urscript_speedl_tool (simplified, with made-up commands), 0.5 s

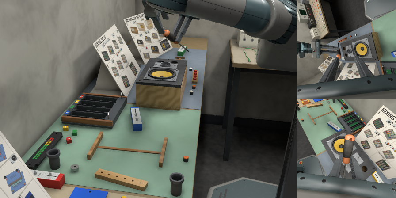R 132 398 1535, -42 84 -33, -62 0 78, 27. L 63 287 1336, 26 71 66, -26 71 -66, 56. Base. Camera 1451, 0 42 91, 100 -1 0

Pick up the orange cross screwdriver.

right: speedl(in_tool([0.170, -0.087, 0.052, 0.51, 0.20, -0.67]), a=5)
right: rq_move(255)
left: speedl(in_tool([-0.001, 0.001, 0.000, 0.00, 0.00, 0.00]), a=5)
left: rq_move(143)
set_base([0.000, 0.000, 0.000])
